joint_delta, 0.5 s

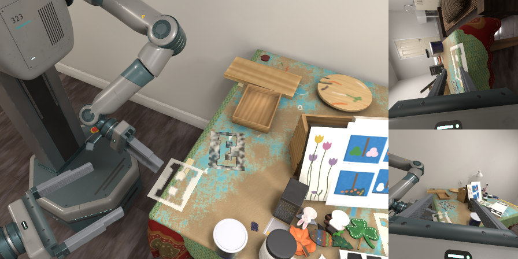R joints 22 51 1 97 125 -66 121, 618 -337 1023, 40 91 -7, 92 -40 1, 128. L joints 84 -7 -126 109 -164 102 39, 595 -115 802, 92 -6 -39, -38 4 -92, 40. Torso joints 630. Camera 940 -527 1607, -30 57 -77, 89 47 1

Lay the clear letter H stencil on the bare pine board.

R500500500501499501501500 L450424428434502591595500
